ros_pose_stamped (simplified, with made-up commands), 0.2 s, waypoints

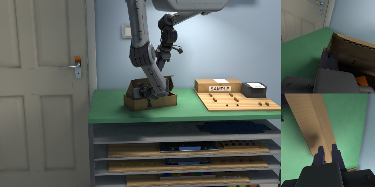R 361 -41 1076, 44 7 -89, 90 -9 43, 20. L 363 113 957, 98 9 -19, 10 -99 7, 2. Base. Camera -1380 852 1442, 88 -40 -25, -41 -91 0
right_pose: {position: {x: 0.3606, y: -0.0411, z: 1.0762}, orientation: {x: 0.715, y: 0.660, z: 0.190, w: 0.128}}
right_gripper: {position: 0.0199}
left_pose: {position: {x: 0.3631, y: 0.1126, z: 0.9573}, orientation: {x: -0.770, y: -0.061, z: -0.636, w: 0.006}}
left_gripper: {position: 0.0019}
base: {forward: 0.0000, left: 0.0000, turn_left: 0.000}

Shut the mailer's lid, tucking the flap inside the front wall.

right_pose: {position: {x: 0.3605, y: -0.0279, z: 1.0661}, orientation: {x: 0.676, y: 0.683, z: 0.200, w: 0.192}}
left_pose: {position: {x: 0.3631, y: 0.1125, z: 0.9567}, orientation: {x: -0.771, y: -0.062, z: -0.634, w: 0.005}}
left_gripper: {position: 0.0029}
base: {forward: -0.0001, left: 0.0000, turn_left: 0.000}
